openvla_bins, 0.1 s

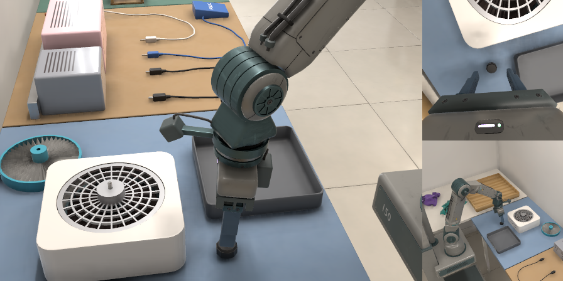R 23 110 759, -9 79 61, 3 -61 79, 64. Camera 1392, 0 -82 -57

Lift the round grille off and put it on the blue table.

125 113 119 135 125 136 148
